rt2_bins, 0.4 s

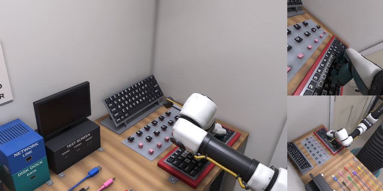R 387 -412 822, 0 0 -100, -10 -100 0, 13, tips 17 27 107, 17 67 108, 7 44 70, -10 41 63, -22 39 56. Base. Camera 202 226 1360, 47 -73 -49, -82 -56 5

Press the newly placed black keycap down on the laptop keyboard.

0 128 122 132 119 130 128 221 128 128 128 128 128 128 128 128 129 128 128 129 129 128 130 128 128 128
